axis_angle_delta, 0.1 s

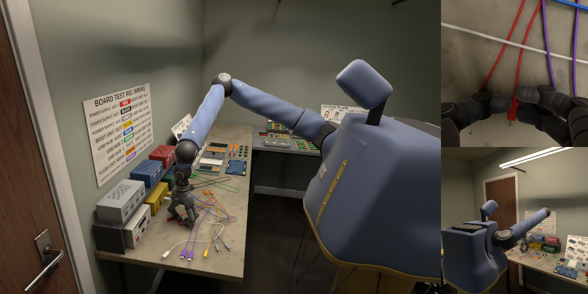R 719 -68 4, 1 0 -100, -92 39 0, 4, tips 0 -15 159, 15 10 160, -15 13 160. Base. Camera 531 771 739, 4 -92 -38, -100 -6 5

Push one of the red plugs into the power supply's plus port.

position: 0.0 0.0 0.0; gripper: 0.0; thumb: 0.0 1.7 -1.1; index: 0.0 -1.3 -0.8; middle: 0.0 -1.5 -0.8
base: 0.0 0.0 0.0
